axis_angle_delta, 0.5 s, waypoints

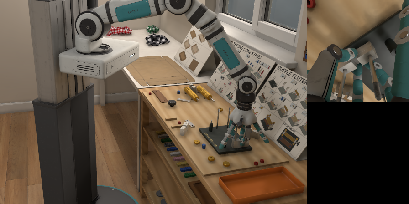R 669 110 49, 2 0 -100, -62 79 -1, 15, tips 0 -15 146, 100 -33 140, 9 13 146, -9 13 146, -100 -33 140. Base. Camera 838 -1255 792, -35 85 -40, 92 39 3

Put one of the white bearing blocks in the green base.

position: 0.0 0.0 0.1; gripper: 1.8; thumb: 0.0 -0.1 0.0; index: 0.0 0.0 0.0; middle: 0.1 0.1 0.0; ring: -0.1 0.1 0.0; little: 0.0 0.0 0.0
base: 0.0 0.0 0.0
